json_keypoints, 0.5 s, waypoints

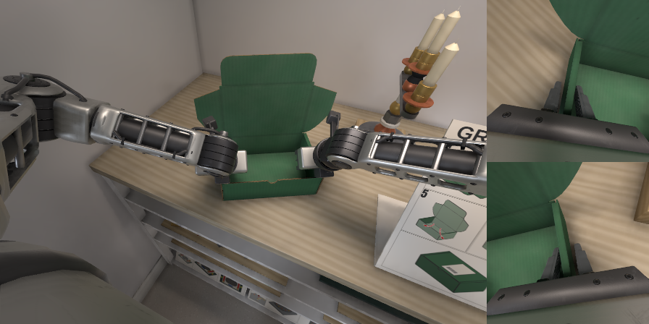R 550 36 28, 50 28 -82, 48 -88 -1, 26. L 442 236 28, 50 27 -82, 47 -88 0, 26. Base. Head 24 48. Camera 112 32 476, 61 27 -74, 41 -91 0
{"right": {"points": [490.3, 2.0, 125.9, 539.0, 56.2, 27.9, 561.4, 15.7, 27.5]}, "left": {"points": [381.5, 203.5, 126.1, 452.9, 215.4, 27.7, 431.0, 256.1, 27.6]}, "base": [0.0, 0.0, 0.000], "head": [0.419, 0.837]}

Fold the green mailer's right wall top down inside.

{"right": {"points": [492.6, 0.3, 162.5, 530.5, 59.3, 59.7, 560.8, 1.5, 58.5]}, "left": {"points": [383.1, 210.5, 162.6, 452.8, 207.0, 59.7, 423.1, 265.1, 58.3]}, "head": [0.416, 0.836]}
